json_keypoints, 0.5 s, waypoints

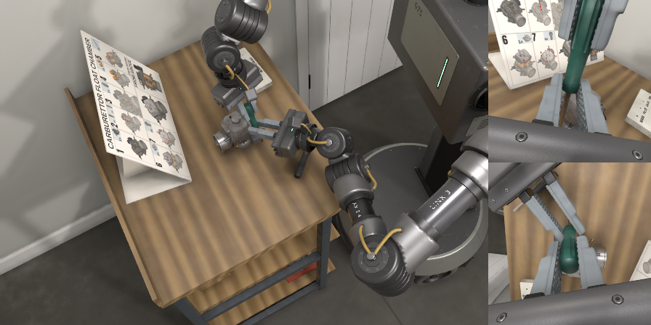R 545 -34 1029, -14 12 -98, 87 49 -7, 18. L 536 -27 970, 75 -63 -19, -65 -76 1, 17. Base. Camera 623 654 1989, -3 -50 -86, -96 26 -12
{"right": {"points": [562.4, -48.7, 1147.0, 528.7, -43.7, 1030.4, 561.5, -25.0, 1027.9]}, "left": {"points": [446.2, 48.8, 993.0, 524.1, -41.5, 970.3, 548.0, -13.3, 970.1]}, "base": [0.0, 0.0, 0.000]}

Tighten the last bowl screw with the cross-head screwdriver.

{"right": {"points": [562.3, -48.7, 1147.1, 536.6, -39.1, 1029.8, 554.0, -29.3, 1028.5]}, "left": {"points": [444.6, 50.5, 993.7, 515.8, -47.8, 971.0, 553.3, -3.5, 970.8]}}
